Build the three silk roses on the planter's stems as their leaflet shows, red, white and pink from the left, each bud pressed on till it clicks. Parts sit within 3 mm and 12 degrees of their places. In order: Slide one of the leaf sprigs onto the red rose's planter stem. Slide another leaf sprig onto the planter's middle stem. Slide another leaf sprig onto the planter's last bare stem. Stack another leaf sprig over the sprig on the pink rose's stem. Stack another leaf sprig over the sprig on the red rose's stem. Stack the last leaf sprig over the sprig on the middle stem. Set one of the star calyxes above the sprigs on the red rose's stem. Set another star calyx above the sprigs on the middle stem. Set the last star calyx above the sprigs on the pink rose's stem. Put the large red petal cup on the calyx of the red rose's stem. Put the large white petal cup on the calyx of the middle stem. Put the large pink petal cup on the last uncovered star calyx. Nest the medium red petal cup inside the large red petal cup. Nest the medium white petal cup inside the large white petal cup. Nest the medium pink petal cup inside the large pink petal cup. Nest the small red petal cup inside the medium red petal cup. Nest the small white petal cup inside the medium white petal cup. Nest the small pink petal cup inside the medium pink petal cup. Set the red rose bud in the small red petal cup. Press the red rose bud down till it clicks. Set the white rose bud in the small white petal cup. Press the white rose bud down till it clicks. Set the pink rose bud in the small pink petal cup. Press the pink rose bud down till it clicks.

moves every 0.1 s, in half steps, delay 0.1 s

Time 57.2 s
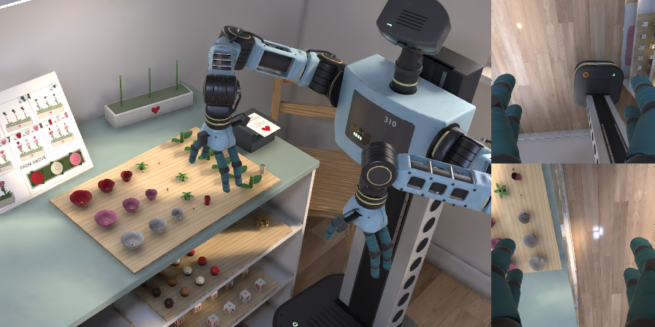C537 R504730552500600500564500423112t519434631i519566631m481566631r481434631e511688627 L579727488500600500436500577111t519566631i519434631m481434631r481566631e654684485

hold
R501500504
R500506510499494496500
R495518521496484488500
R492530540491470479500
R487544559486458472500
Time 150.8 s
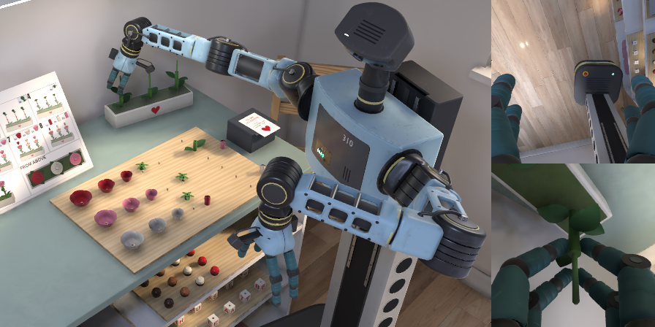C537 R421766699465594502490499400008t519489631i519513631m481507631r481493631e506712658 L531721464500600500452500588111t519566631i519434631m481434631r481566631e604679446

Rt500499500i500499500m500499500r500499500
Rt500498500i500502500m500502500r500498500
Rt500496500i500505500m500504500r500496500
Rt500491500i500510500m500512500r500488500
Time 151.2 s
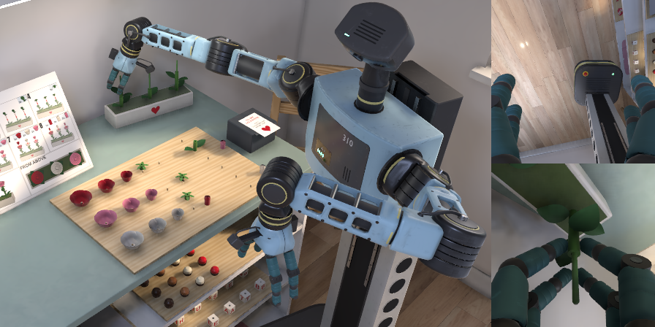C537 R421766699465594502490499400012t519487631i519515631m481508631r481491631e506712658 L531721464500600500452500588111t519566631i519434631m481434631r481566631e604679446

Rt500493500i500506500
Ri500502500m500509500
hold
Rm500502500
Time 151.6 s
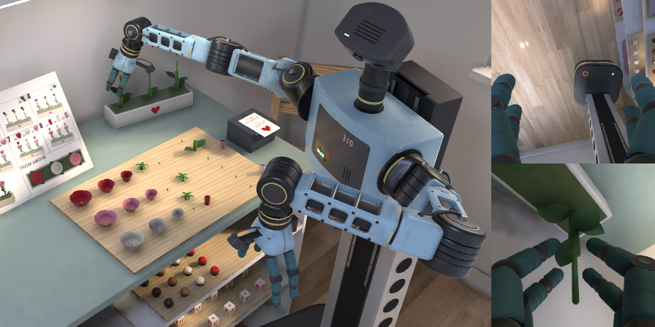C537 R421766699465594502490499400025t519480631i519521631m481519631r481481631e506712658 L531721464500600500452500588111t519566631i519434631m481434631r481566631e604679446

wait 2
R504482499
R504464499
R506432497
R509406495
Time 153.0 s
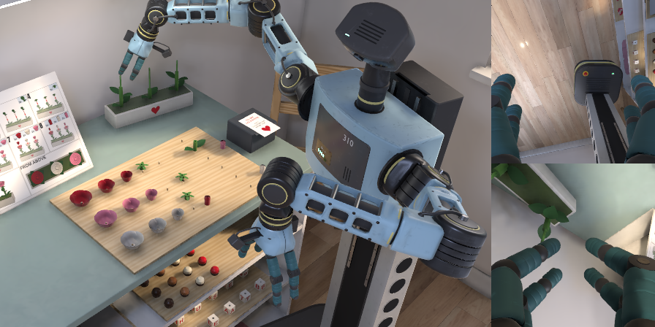C537 R436742682459591504494502400024t519480631i519520631m481520631r481480631e535684674 L531721464500600500452500588111t519566631i519434631m481434631r481566631e604679446

R614530412496494503500e593452498
R616536422497492505500e590464497
R618546438497492505500e590470493
R620556452497492507500e585470487
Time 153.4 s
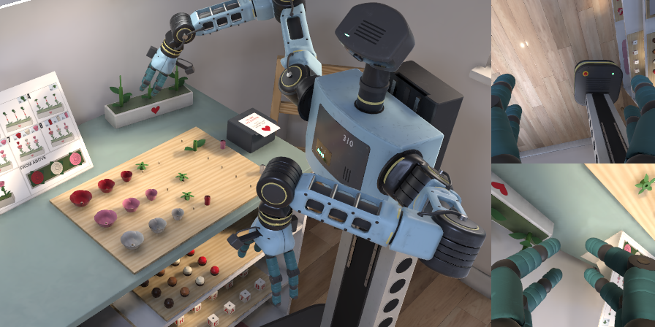C537 R454747667457590502497501400024t519480631i519520631m481520631r481480631e551674674 L531721464500600500452500588111t519566631i519434631m481434631r481566631e604679446

R619568468497492507500e576472483
R616576479499494506500e562476483
R605588486499494504500e543488490
R592594490499494504500e524504498
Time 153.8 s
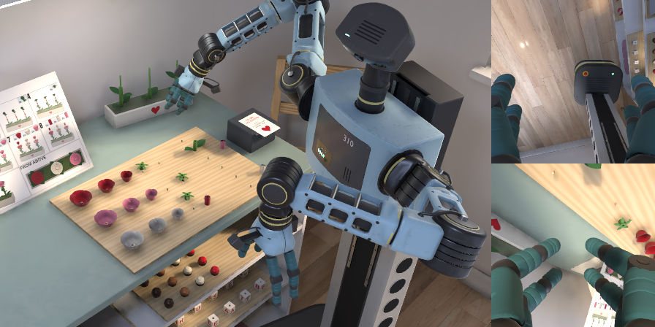C537 R473757661452588500501501400024t519480631i519520631m481520631r481480631e564669671 L531721464500600500452500588111t519566631i519434631m481434631r481566631e604679446

R572596491499494504500e514532514
R552590494498494502500e514556526
R531570493498496502500e510556525
R516546496e503542518
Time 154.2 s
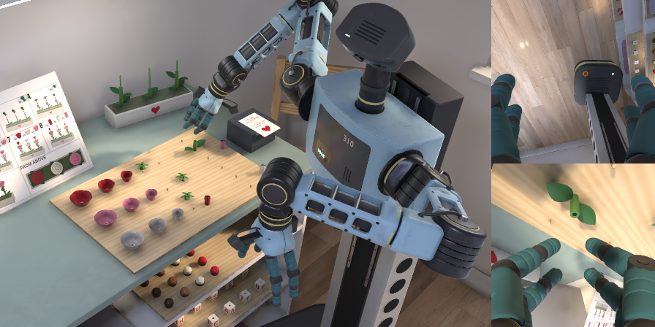C537 R486773659450586498504500400024t519480631i519520631m481520631r481480631e568674673 L531721464500600500452500588111t519566631i519434631m481434631r481566631e604679446

R508524497e500524510
Re499510504
hold
hold
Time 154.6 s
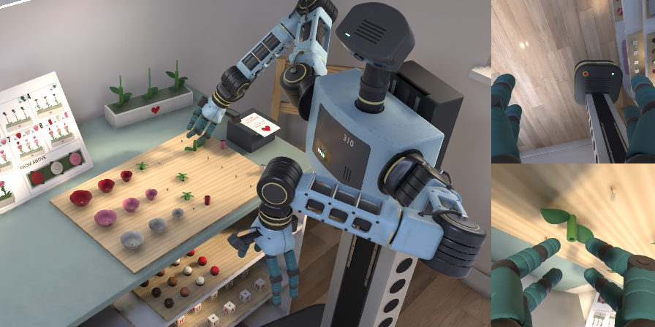C537 R487779659449586497505500400024t519480631i519520631m481520631r481480631e569679675 L531721464500600500452500588111t519566631i519434631m481434631r481566631e604678446

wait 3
R500498502
R501500504
hold
hold
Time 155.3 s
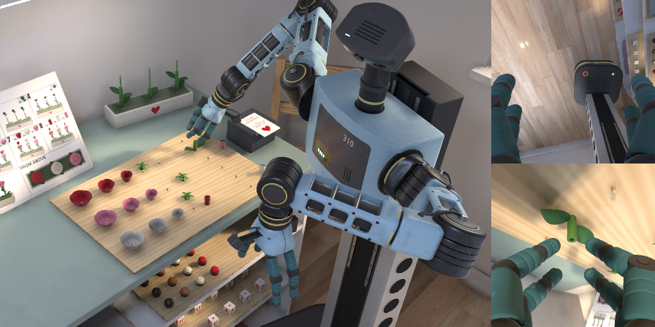C537 R487779659450586498505500400024t519480631i519520631m481520631r481480631e569679675 L531721464500600500452500588111t519566631i519434631m481434631r481566631e604679446

hold
R498504500
R492510499
R488518498
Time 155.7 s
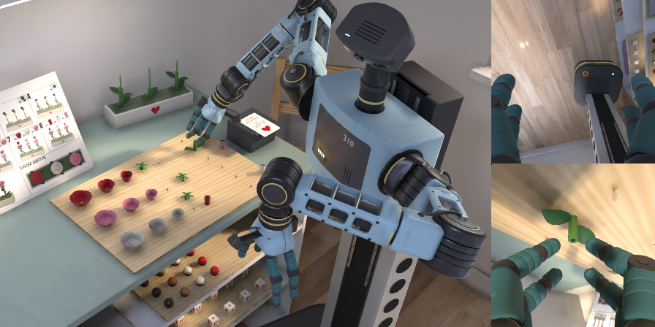C537 R487780659449586498505500400024t519480631i519520631m481520631r481480631e568680676 L531721464500600500452500588111t519566631i519434631m481434631r481566631e604679446

R486524498
R490522500
R496518501
hold
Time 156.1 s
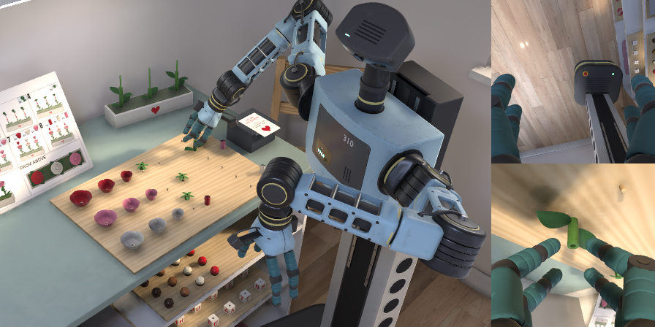C537 R484784659450586497505500400024t519480631i519520631m481520631r481480631e566684677 L531721464500600500452500588111t519566631i519434631m481434631r481566631e604679446

hold
hold
hold
Rt500505500i500494500m500495500r500505500
hold
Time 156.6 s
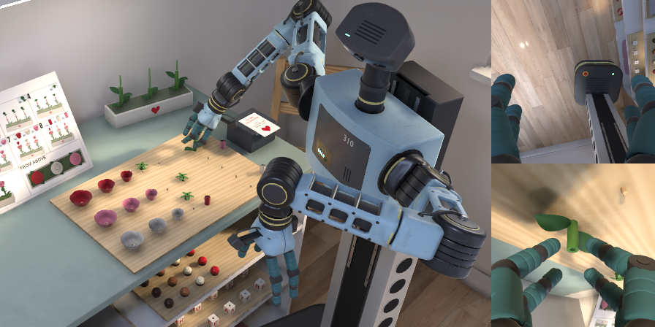C537 R484784659450586498505500400022t519481631i519519631m481519631r481481631e566685678 L531721464500600500452500588111t519566631i519434631m481434631r481566631e604679446

Rt500505500i500494500m500495500r500505500
Rt500505500i500494500m500495500r500505500
Rt500505500i500494500m500495500r500505500
Rt500505500i500494500m500495500r500505500
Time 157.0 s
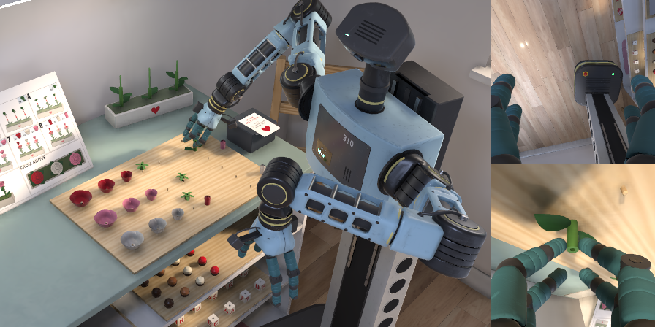C537 R484784659450586498505500400009t519487631i519513632m481513631r481487631e566685678 L531721464500600500452500588111t519566631i519434631m481434631r481566631e604679446

Rt500500499i500499499m500495500r500505500
Rm500495500r500505500
Rt500500499m500495500r500505500
Rt500501500i500496499m500499500r500501500
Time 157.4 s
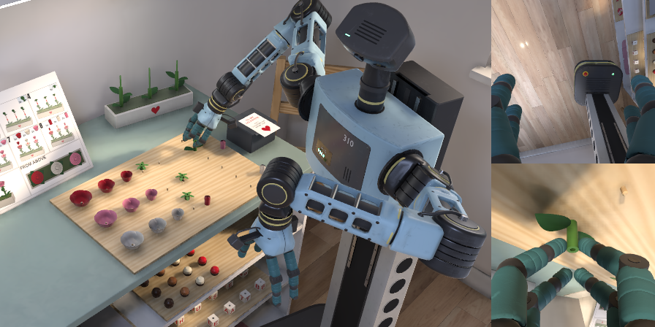C537 R484784659450586498505500400010t519486631i519513632m481508631r481492631e566685678 L531721464500600500452500588111t519566631i519434631m481434631r481566631e604679446

Rt500503499i500495498m500498498r500502498
hold
Rm500498499
Ri500496499
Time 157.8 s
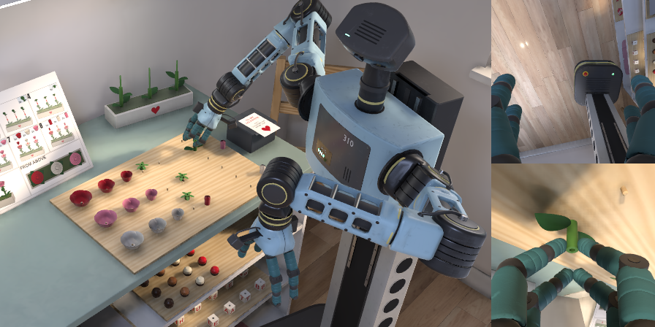C537 R484784659450586498505500400008t519487631i519512631m481507630r481493630e566685678 L531721464500600500452500588111t519566631i519434631m481434631r481566631e604679446

hold
hold
R502492500
R502484500
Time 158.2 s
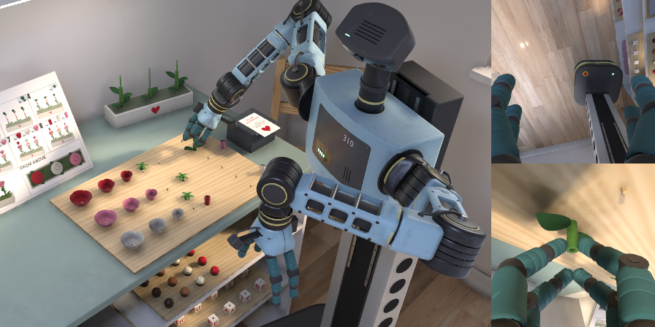C537 R484784659450586498505500400009t519487631i519512631m481507631r481493630e566685678 L531721464500600500452500588111t519566631i519434631m481434631r481566631e604679446

R498466500500502500500
R492452501500506500500
R476438502500514500500
R456432501500524500500
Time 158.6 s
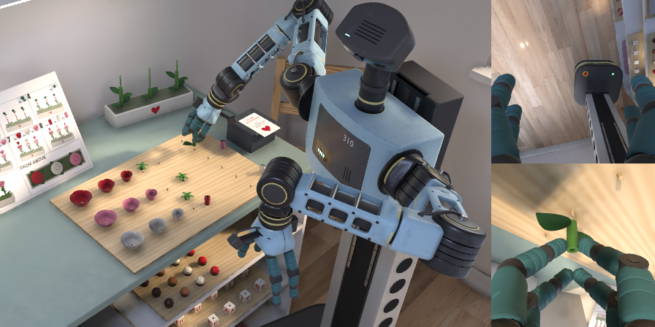C537 R483779659450586499503500400009t519487631i519512631m481507631r481493630e566682677 L531721464500600500452500588111t519566631i519434631m481434631r481566631e604679446

R431430500500534502500
R411432501500540502500
R400434505500544502500
R396434509500546502500
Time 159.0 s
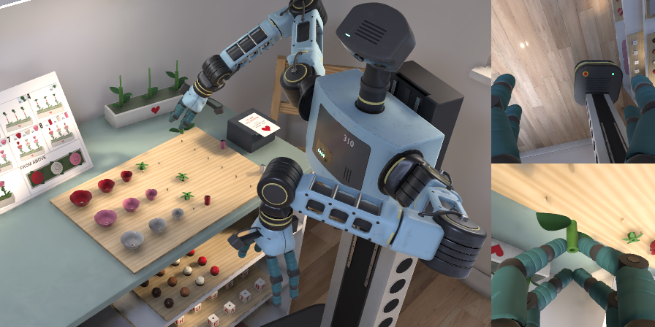C537 R469766660451586510481500402008t519487631i519512631m481507631r481493630e560683678 L531721464500600500452500588111t519566631i519434631m481434631r481566631e604679446

R400434519500548502500
R403434531500548502500
R416434549500548502500
R429434565500546502500
